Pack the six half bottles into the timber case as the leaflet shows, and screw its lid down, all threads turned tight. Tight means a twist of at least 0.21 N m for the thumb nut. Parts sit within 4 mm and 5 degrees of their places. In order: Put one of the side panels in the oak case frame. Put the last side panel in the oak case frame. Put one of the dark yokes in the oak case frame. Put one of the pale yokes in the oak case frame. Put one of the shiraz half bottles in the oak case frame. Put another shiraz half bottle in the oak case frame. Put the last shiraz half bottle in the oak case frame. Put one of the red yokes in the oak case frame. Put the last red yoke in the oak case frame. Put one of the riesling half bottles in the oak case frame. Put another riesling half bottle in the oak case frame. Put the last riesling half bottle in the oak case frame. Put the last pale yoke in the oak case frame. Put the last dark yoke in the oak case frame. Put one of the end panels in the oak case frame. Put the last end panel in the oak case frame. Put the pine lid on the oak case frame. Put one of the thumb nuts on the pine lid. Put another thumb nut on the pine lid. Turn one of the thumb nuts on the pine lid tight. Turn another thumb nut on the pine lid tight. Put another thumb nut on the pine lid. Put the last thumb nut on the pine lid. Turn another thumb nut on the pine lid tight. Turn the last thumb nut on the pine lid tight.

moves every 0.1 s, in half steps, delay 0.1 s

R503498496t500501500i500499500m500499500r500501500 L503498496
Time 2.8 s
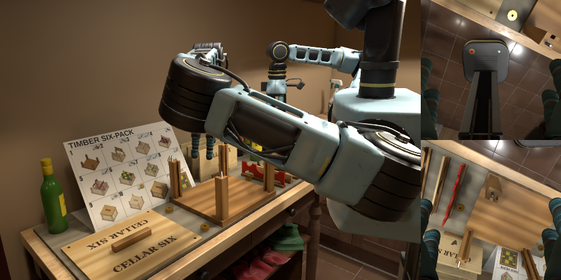C516 R554556511500600500466500406112t519434631i519566631m481566631r481434631e629515506 L497557437500600500534500594112t519566631i519434631m481434631r481566631e493515362

R503496496t500512500i500488500m500488500r500512500
R503492496
Rt500511499i500489499m500489499r500511499
R500494498t500511499i500490499m500490499r500510499 L500500498
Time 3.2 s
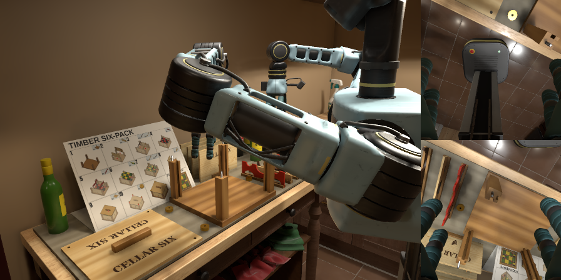C516 R554555511500600500466500406094t519445631i519555632m481555632r481445632e629515506 L497557437500600500534500594112t519566631i519434631m481434631r481566631e493514362

R500496498t500512500i500489500m500489500r500511500
Rt500513500i500488500m500488500r500512500
Rt500513500i500488500m500488500r500512500
Rt500512500i500488500m500488500r500512500
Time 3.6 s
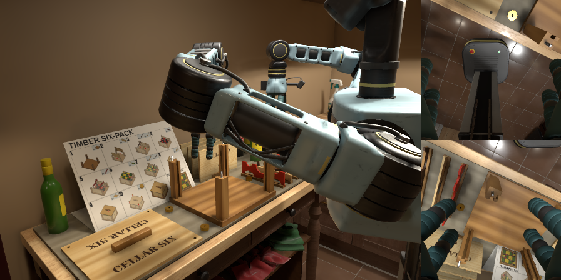C516 R554555511500600500466500406067t519460631i519543631m481543631r481457631e629515506 L497557438500600500534500594112t519566631i519434631m481434631r481566631e493515362

Rt500512500i500488500m500488500r500512500
Rt500512500i500488500m500488500r500512500
R503498496t500512500i500488500m500488500r500512500
R503498494t500505500i500488500m500488500r500512500
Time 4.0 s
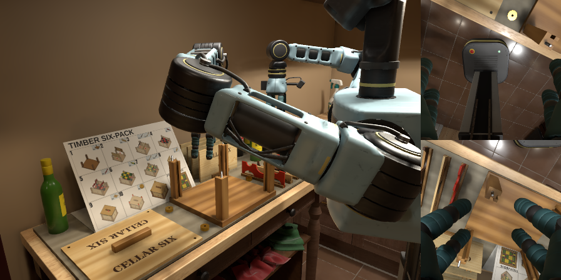C516 R554555511500600500466500406038t519475631i519529631m481529631r481471631e629515506 L497557437500600500534500594112t519566631i519434631m481434631r481566631e493515362

Rt500505500i500495500m500495500r500505500
R503498494i500494500m500494500r500506500
Rt500504499i500494498m500494498r500506498
Rt500510497i500485495m500485495r500515495
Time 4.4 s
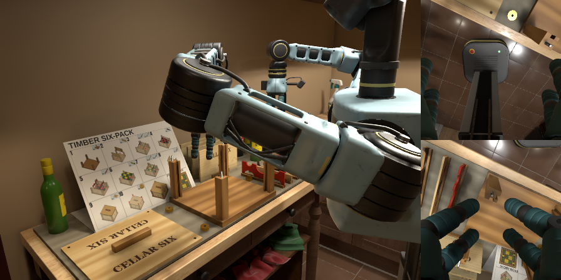C516 R554555511500600500466500406022t519482631i519520631m481520631r481480631e629515506 L497557437500600500534500594112t519566631i519434631m481434631r481566631e493515362

Rt500499500i500499500m500499500r500501500
Rt500497501
R503496496 L503498496
R503488496e498492502 L503490496e500492500
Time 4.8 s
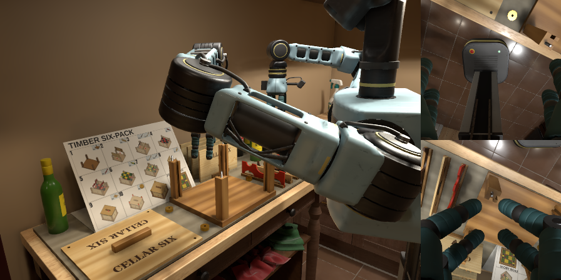C516 R554555511500600500466500406017t519483631i519516630m481516630r481484630e629515506 L497557438500600500534500594112t519566631i519434631m481434631r481566631e493515362

R503474496e498478502 L503476496e500478500
R501458496e498460502 L501458496e500460502
R501442496e498448502 L501442496e502446502
R501430496e496442501 L501430496e504438503
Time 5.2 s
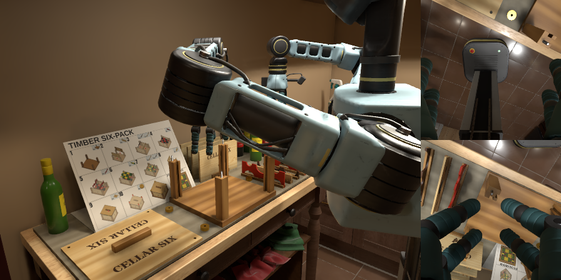C516 R554551511500600500466500406019t519482631i519518631m481518631r481482631e629512506 L497553437500600500534500594112t519566631i519434631m481434631r481566631e493512362

R500432498e496442501 L503432496e504440503
R502440498e498446502 L503440496e502444502
R502444498e498446502 L502444498e500446502
R503442496e500444502 L500442498e500444502
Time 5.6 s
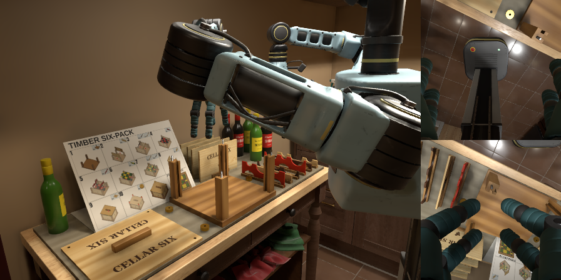C516 R554540511500600500466500406019t519482631i519518631m481518631r481482631e628501506 L497542437500600500534500594112t519566631i519434631m481434631r481566631e493501362

R501440496e498442502 L500440498e500442502
R501440496e498442502 L501440496e500442502
R503442496e498442502 L503442496e500442502
R503442496e500440500 L503444496e500442502
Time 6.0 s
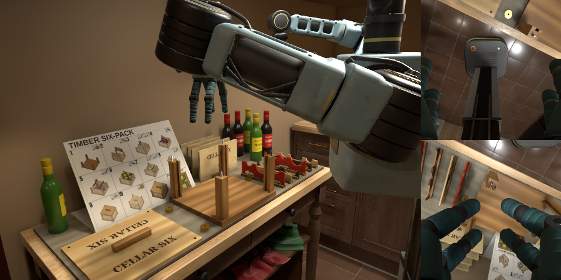C516 R554532511500600500466500406019t519482631i519518631m481518631r481482631e628494506 L497534437500600500534500594112t519566631i519434631m481434631r481566631e493494362

R503450496e502440500 L503450496e498446500
R503462496e500452500 L503464496e498458500
hold
hold
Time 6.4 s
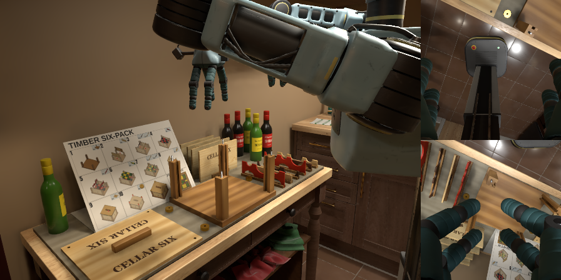C516 R554525511500600500466500406019t519482631i519518631m481518631r481482631e629485506 L497527437500600500534500594112t519566631i519434631m481434631r481566631e493485362

hold
hold
hold
L504498499502502498500
L510500501503504494500
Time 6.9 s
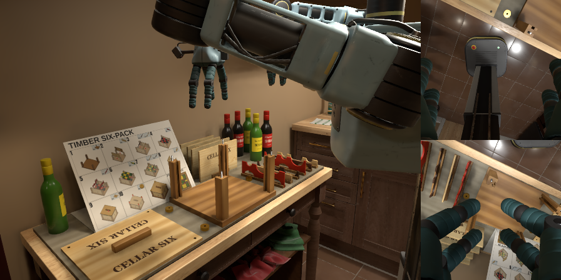C516 R554524511500600500466500406019t519482631i519518631m481518631r481482631e629484506 L497527438500600500534500594112t519566631i519434631m481434631r481566631e492484362

L517504507508508489500e491522503
L528508512513512482500e486540502
L538508518518516472500e480558499
L547508521525520465500e477574503
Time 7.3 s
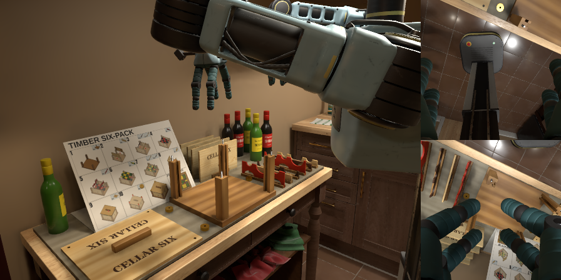C516 R554524511500600500466500406019t519482631i519518631m481518631r481482631e629484506 L501528440508600505539492592112t519566631i519434631m481434631r481566631e491489362

L551504524531524458500e476594496
L549498523540524451500e478610497
L543490521547522444500e481624491
L530482517553518441500e490638482
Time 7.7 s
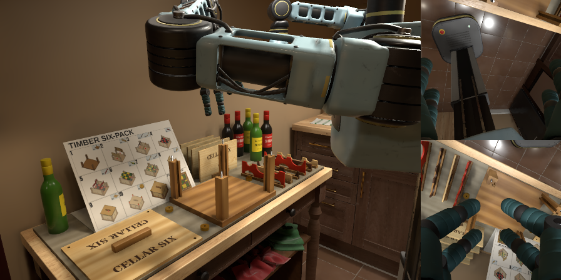C516 R554524511500600500466500406019t519482631i519518631m481518631r481482631e629484506 L508528444529594518545470584112t519566631i519434631m481434631r481566631e488499362

L511476510560510438500e501652478
L486476500564502437500e517666470
L458482486568492437500e532672462
L428494469570480438500e550672453
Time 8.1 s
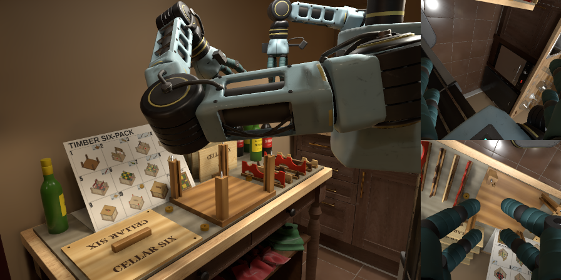C516 R554524511500600500466500406019t519482631i519518631m481518631r481482631e629484506 L510524446558570542534433566112t519566631i519434631m481434631r481566631e487521358

L400514449567468441500e567670441
L375540427563456445500e587664434
L363570403556444452500e606652427
L356600379545434456500e621638421
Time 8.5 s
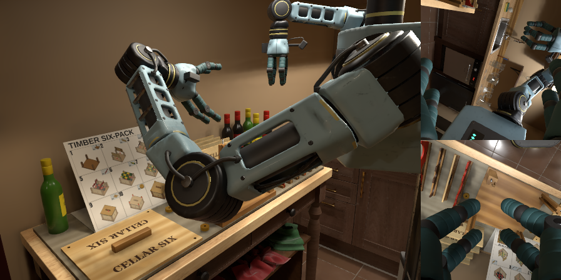C516 R554524511500600500466500406019t519482631i519518631m481518631r481482631e629484506 L495525440564530570500408539112t519566631i519434631m481434631r481566631e496547350

L362628354534426463500e634620415
L376652330521422469500e643598412
L397666311510422475500e649576409
L422672294499424482500e649554411
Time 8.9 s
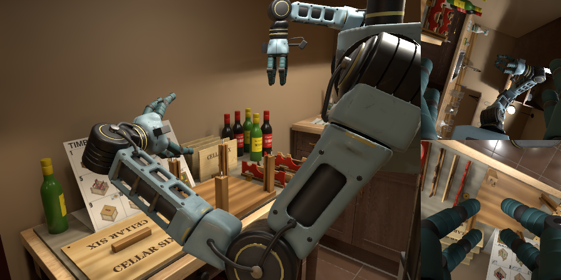C516 R554524511500600500466500406019t519482631i519518631m481518631r481482631e629484506 L474543419536504593470406515112t519566631i519434631m481434631r481566631e515568338

L449670286488428486500e646536413
L474660284479432489500e640518418
L495644289473440492500e629502424
L510624299468448495500e615490432
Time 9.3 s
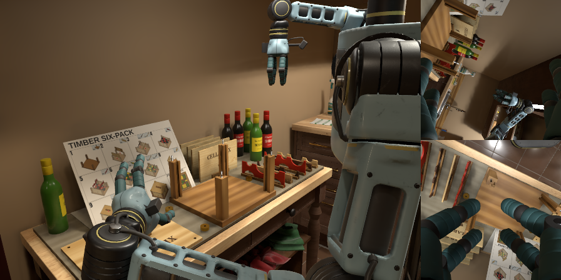C516 R554524511500600500466500406019t519482631i519518631m481518631r481482631e629484506 L464569387498507600459409506112t519566631i519434631m481434631r481566631e538575324

L521602317468456495500
L528580340470464498500
R500500500 L528560367474472498500
L526542397478478499500
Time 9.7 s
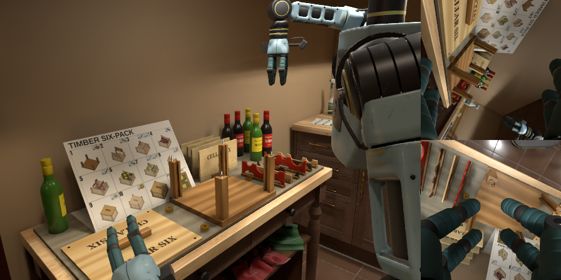C516 R554524511500600500466500406019t519482631i519518631m481518631r481482631e629484506 L467585359475523594455411509112t519566631i519434631m481434631r481566631e555573315

L519528428484486500500
L512516457
L505508479494496499500
hold
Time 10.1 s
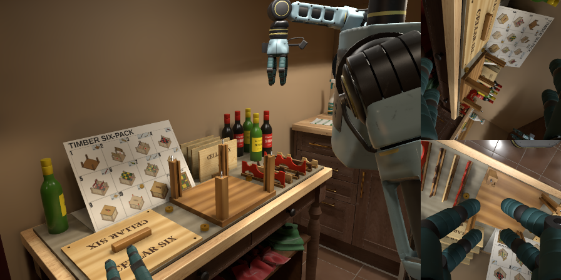C516 R554524511500600500466500406019t519482631i519518631m481518631r481482631e629484506 L469590347468531590454412513112t519566631i519434631m481434631r481566631e562571311

hold
hold
L502498500
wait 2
R497504506498498502500
R485516518495492507500e494524515
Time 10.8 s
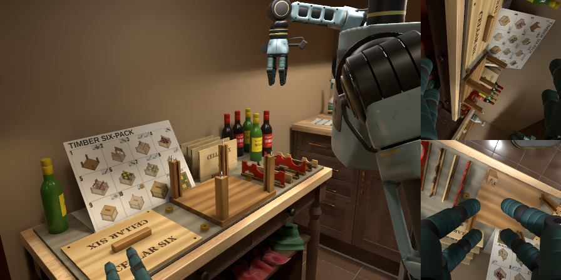C516 R554524511500600500466500406019t519482631i519518631m481518631r481482631e629484506 L469590347467532589453413514112t519566631i519434631m481434631r481566631e563570311

R466534537490482513500e481552534
R441560554485468518500e466580550
R415590566483456522500e438602562
R389620566485444520500e415616566
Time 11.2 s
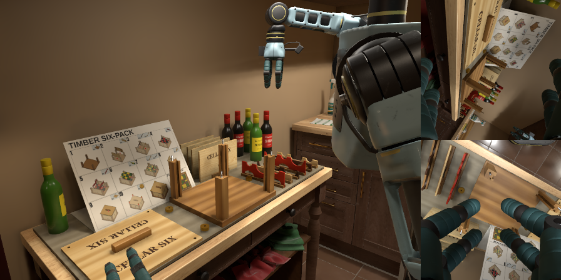C516 R550528515495600495473494404019t519482631i519518631m481518631r481482631e626490510 L470590347467532589453413514112t519566631i519434631m481434631r481566631e563570311

R365644553491432517500
R348658532501420510500e357608549 Le498500500
R341658509512412504500e341592535
R344644489520410499500e334568518
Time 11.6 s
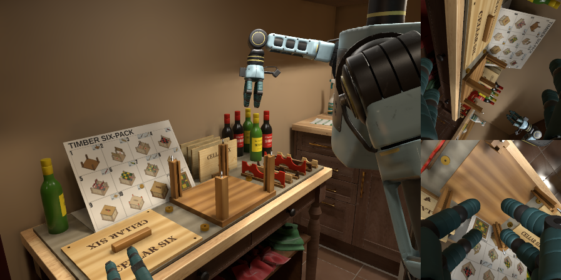C516 R528551525490598483512485402019t519482631i519518631m481518631r481482631e604512521 L470590347467532589453413514112t519566631i519434631m481434631r481566631e563571311

R360620479529414496500e344542503
R382592478531424495500e366522492
R414564483529438496500e397510489
R445538488523458497500
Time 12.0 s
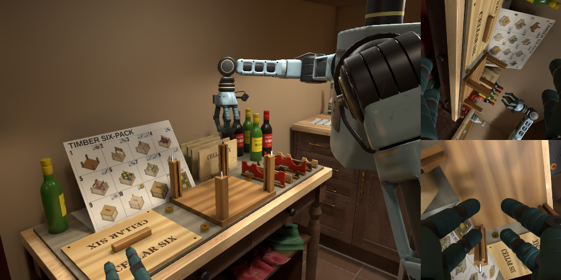C516 R509569523498600491549493413019t519482631i519518631m481518631r481482631e587517521 L469590347467532589453413514112t519566631i519434631m481434631r481566631e563571311

R473518494
hold
hold
hold
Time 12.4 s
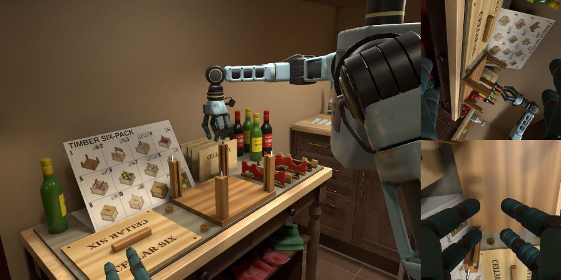C516 R502574522500600500564500423019t519482631i519518631m481518631r481482631e578518520 L469590347467532589453413514112t519566631i519434631m481434631r481566631e563571311

hold
hold
hold
B500496501
B500487503
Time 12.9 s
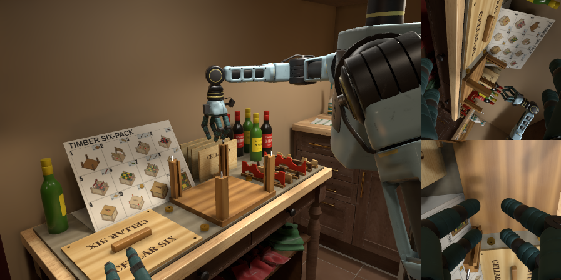C516 R501574522500600500564501423019t519482631i519518631m481518631r481482631e578518520 L469590347467532589453413514112t519566631i519434631m481434631r481566631e563571311

B500475506
B500463508
B500453510
B500445512
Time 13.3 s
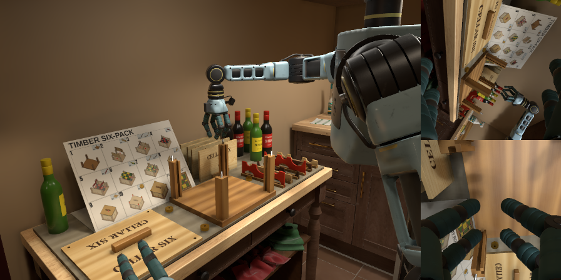C516 R503573530500600501566501425019t519482631i519518631m481518631r481482631e580518528 L474591355466531589453413513112t519566631i519434631m481434631r481566631e567571319

B500441513
B500439513
B501440513
B501443513
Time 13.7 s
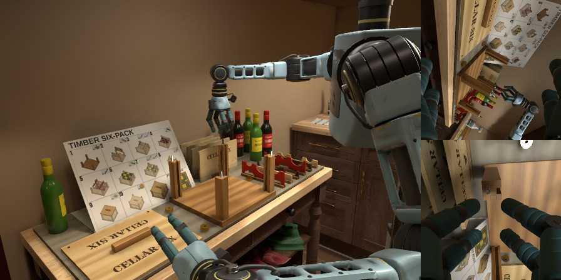C516 R506574551500600500568501427019t519482631i519518631m481518631r481482631e583518550 L484590375463532587452413511112t519566631i519434631m481434631r481566631e578571340

B500448512
B500456510
B500466507
B500478505
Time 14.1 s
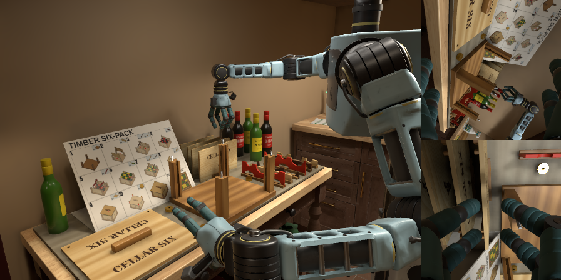C516 R508574568500600500571500429019t519482631i519518631m481518631r481482631e584518571 L491590391460532586452413510112t519566631i519434631m481434631r481566631e587571361

B500490502
hold
hold
hold
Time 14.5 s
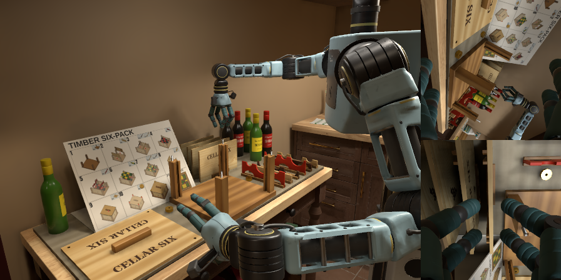C516 R508574571500600500571501430019t519482631i519518631m481518631r481482631e584518576 L492590394459532586452413509112t519566631i519434631m481434631r481566631e588571366

hold
hold
hold
hold
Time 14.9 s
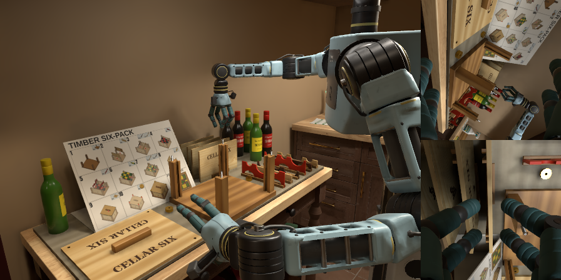C516 R508574571500600500571501430019t519482631i519518631m481518631r481482631e585518576 L492590394459532586452413510112t519566631i519434631m481434631r481566631e589571366

hold
R497526491
R496552489500498500500
R495574491
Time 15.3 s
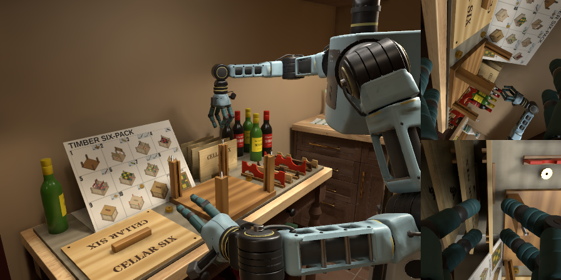C516 R508575570500600500571501430019t519482631i519518631m481518631r481482631e585518576 L492590394459532586452413509112t519566631i519434631m481434631r481566631e589571366

R497574493
R500554498
R502530498
hold
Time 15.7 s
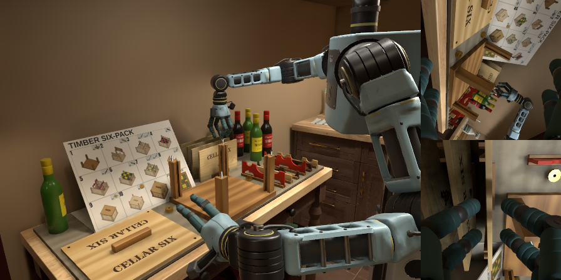C516 R507586570500600500572500430019t519482631i519518631m481518631r481482631e583521575 L492590394459532586452413509112t519566631i519434631m481434631r481566631e589571366

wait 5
R502498500
hold
hold
R500524502
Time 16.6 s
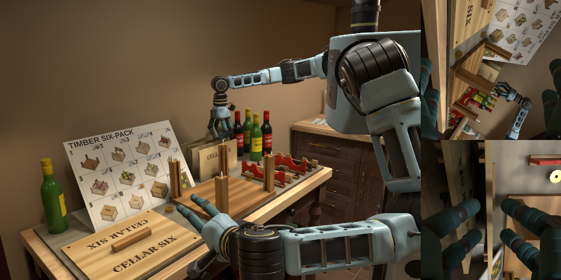C516 R507587570500600500572500430019t519482631i519518631m481518631r481482631e583522575 L492590394459532586452413509112t519566631i519434631m481434631r481566631e589571366

R498548502
R498568502
R500568502
R502550500
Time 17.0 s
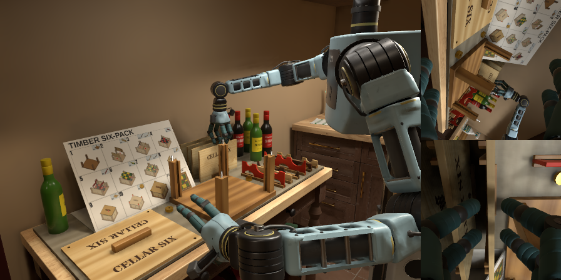C516 R506594570500600500572500430019t519482631i519518631m481518631r481482631e582524574 L492590394459532586452413509112t519566631i519434631m481434631r481566631e589571366

hold
hold
hold
hold
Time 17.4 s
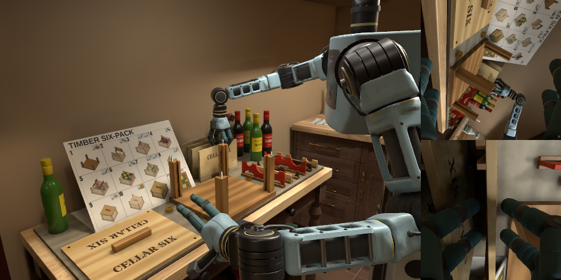C516 R507599570500600500572500430019t519482631i519518631m481518631r481482631e581526573 L492590394459532586452413509112t519566631i519434631m481434631r481566631e589571366

hold
Rt500505500i500495500m500495500r500505500
hold
Rt500505500
Rt500505500i500495500m500495500r500505500
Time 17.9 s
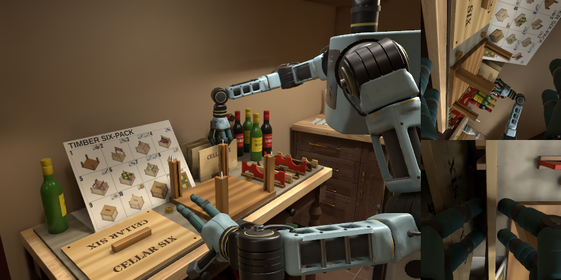C516 R507599570500600500572500430011t519487631i519514631m481514631r481486631e581526573 L492590394459532586452413509112t519566631i519434631m481434631r481566631e589571366

Rt500505500i500495500m500495500r500505500
Rt500505500r500505500
Rt500499500i500501500m500501500r500502500
Rt500509495i500485493m500485493r500514493
Rt500519489i500471482m500471482r500527483
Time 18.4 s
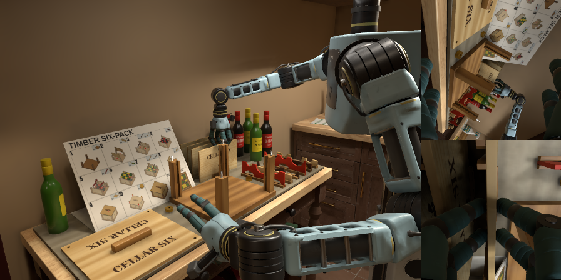C516 R507598570500600500572500430006t519490631i519512631m481512631r481490631e581526573 L492590394459532586452413509112t519566631i519434631m481434631r481566631e589571366

Rt500525484i500463473m500463473r500536473
R502486498m500464474r500535475
R502462498t500523486i500464474r500534475
R502432498
R502400498
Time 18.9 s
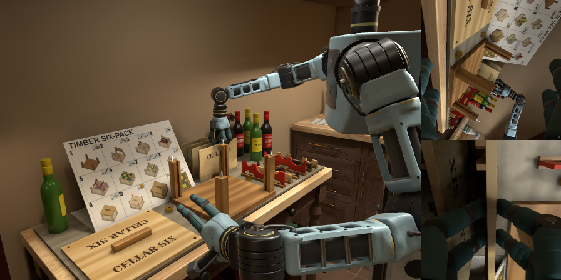C516 R506597570500600500572500430001t519492630i519509630m481509630r481492630e582526574 L492590394459532586452413509112t519566631i519434631m481434631r481566631e589571366

R500378498e507460509
R502364500e503454509
R503356496
R508348489
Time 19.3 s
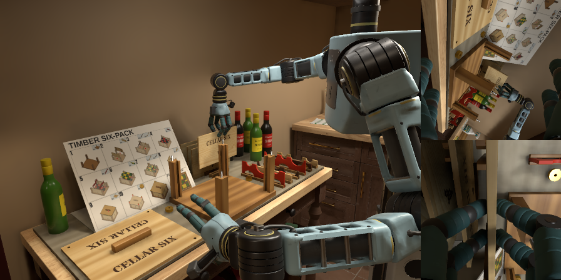C516 R506578570499600500572501430001t519492630i519509630m481509630r481492630e583518576 L492590394459532586452413509112t519566631i519434631m481434631r481566631e589570366

R515348470498500500500
R527354443496500501500
R540376411494498501500
R550408380493496503500
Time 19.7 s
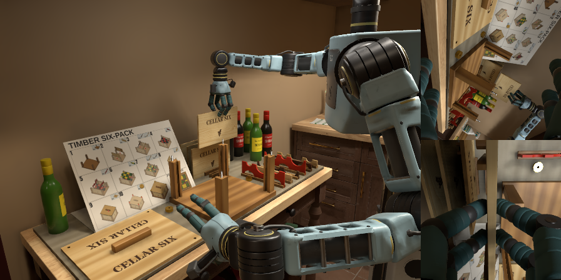C516 R508558567499600500571501430001t519492630i519509630m481509630r481492630e584514576 L492590394459532586452413509112t519566631i519434631m481434631r481566631e589570366

R555444359492496501500
R558474345492496501500e496492499
R552494338492498501500e484496496
R551504336
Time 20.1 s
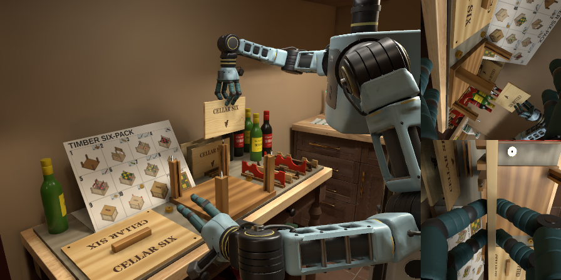C516 R516547544497600496573500432001t519492630i519509630m481509630r481492630e585511577 L492590394459532586452413509112t519566631i519434631m481434631r481566631e589571366

R547508333
R543510331496500497500
R539506334499500496500
R534502341503502496500
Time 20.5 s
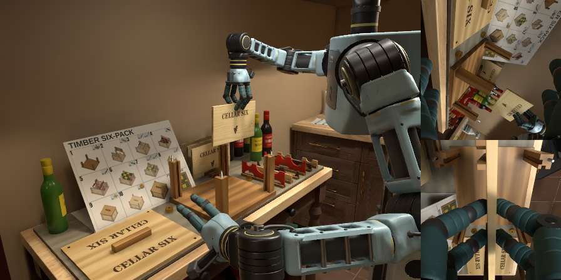C516 R523548519497600495573499432001t519492630i519509630m481509630r481492630e575512573 L492590394459532586452413509112t519566631i519434631m481434631r481566631e589571366

R529498357505502495500e396488436
R525496372507504497500
R521508400507504497500
R514528433
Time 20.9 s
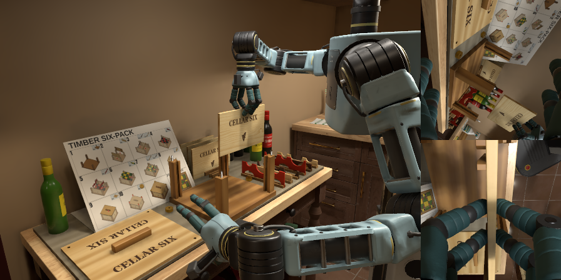C516 R526548500499600498572499431001t519492630i519509630m481509630r481492630e564511566 L492590393459532586452413509112t519566631i519434631m481434631r481566631e589571366

R510546463
R506552485500500500500
R505544497
hold
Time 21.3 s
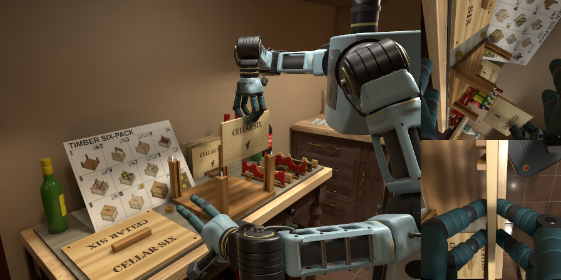C516 R528553491500600500571500430001t519492630i519509630m481509630r481492630e557512560 L492591393459532586452413509112t519566631i519434631m481434631r481566631e589571366

R504512501
hold
Rt500522488
hold
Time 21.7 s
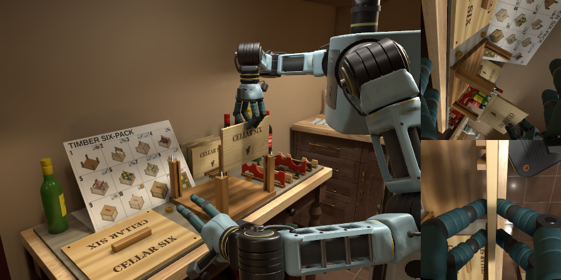C516 R528557491500600500571500430001t519492630i519509630m481509630r481492630e558514560 L492590393459532586452413509112t519566631i519434631m481434631r481566631e589571366

hold
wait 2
R504498503
hold
hold
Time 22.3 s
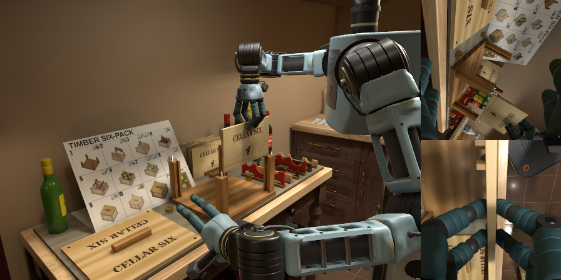C516 R528557491500600500571500430001t519492630i519509630m481509630r481492630e558514560 L492590393459532586452413509112t519566631i519434631m481434631r481566631e589571366

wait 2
R502504502
R502508502498500498500
R502512502
R502512502
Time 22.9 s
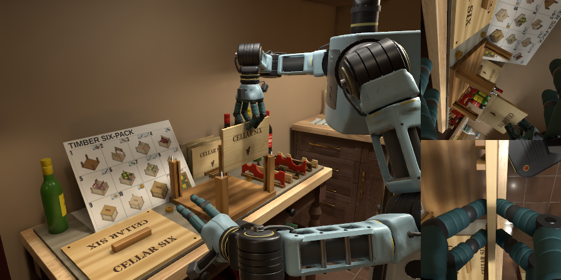C516 R528558491500600500571500430001t519492630i519509630m481509630r481492630e558515561 L492590393459532586452413509112t519566631i519434631m481434631r481566631e589571366

R502512500
R502512500
R502512500
R504510501
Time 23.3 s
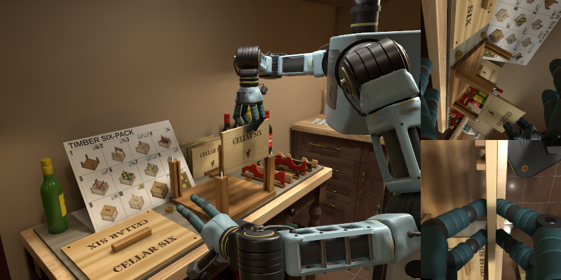C516 R528560491501600499571499430001t519492630i519509630m481509630r481492630e558516561 L492590393459532586452413509112t519566631i519434631m481434631r481566631e589571366

R504508501
hold
hold
hold
